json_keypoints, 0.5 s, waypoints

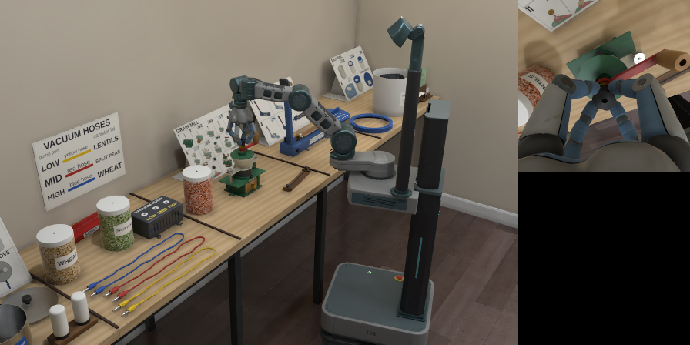R 668 116 249, 1 0 -100, -100 -3 -1, 29, tips 0 -22 157, 23 0 157, 0 26 157, -25 0 156. Base. Camera -209 2337 1280, 30 -84 -45, -94 -33 -1
{"arm": {"points": [667.0, 116.2, 368.9, 692.2, 117.2, 249.0, 643.2, 115.7, 248.8], "thumb": [0.0, -21.6, 156.9], "index": [23.2, 0.0, 156.9], "middle": [0.0, 26.5, 156.5], "ring": [-24.9, 0.0, 156.5]}, "base": [0.0, 0.0, 0.000]}

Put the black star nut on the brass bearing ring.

{"arm": {"points": [667.1, 116.3, 368.6, 702.4, 117.7, 248.8, 633.0, 115.5, 248.4], "thumb": [0.0, -34.2, 157.4], "index": [33.9, 0.0, 157.4], "middle": [0.0, 36.5, 157.0], "ring": [-34.9, 0.0, 156.8]}, "base": [0.1, 0.0, 0.000]}
